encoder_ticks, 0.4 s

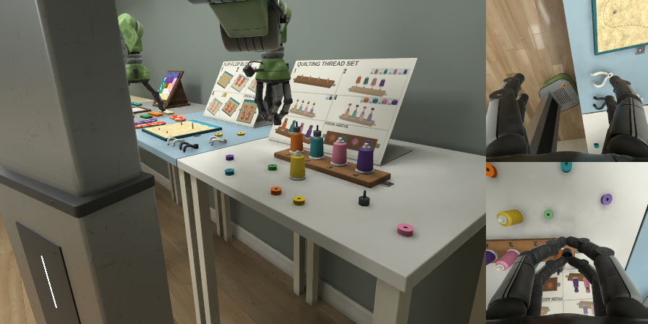R joints -24 -30 88 45 47 -129 -1, 433 -37 134, 0 1 -100, 31 95 1, 0, tips 19 -7 146, 18 6 146, -18 8 146, -18 -9 146. L joints 41 -30 80 57 127 138 -125, 361 442 135, 0 0 -100, 86 -52 0, 126, tips 18 74 147, 18 -74 147, -18 -74 147, -18 74 147. Torso joints 826. Base. Camera -327 -481 297, 77 56 -32, 57 -82 -5
1775,1711,3050,2562,2586,576,2035,0,19,-7,146,18,6,146,-18,8,146,-18,-9,146,2516,1710,2962,2701,3496,3622,626,126,18,74,147,18,-74,147,-18,-74,147,-18,74,147,826,0,0,2048

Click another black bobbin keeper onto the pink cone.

1950,1606,3111,2636,2625,511,1903,0,19,-4,144,18,3,144,-18,3,144,-18,-4,144,2515,1711,2961,2701,3496,3621,627,126,18,74,147,18,-74,147,-18,-74,147,-18,74,147,826,0,0,2048
